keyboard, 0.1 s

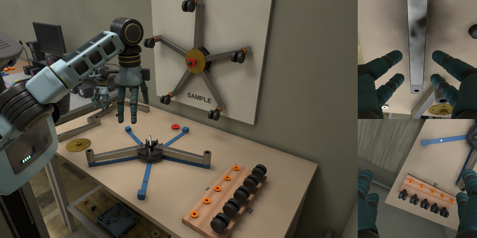R -136 317 674, 0 100 0, 15 0 99, 112, tips 19 -66 131, 19 66 131, -19 66 131, -19 -66 131. L -494 655 1421, -11 97 -24, 91 0 -42, 38, tips 19 27 131, 19 -27 131, -19 -27 131, -19 27 131. Base. Camera 715, -1 46 89, 100 1 0

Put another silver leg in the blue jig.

L> f9
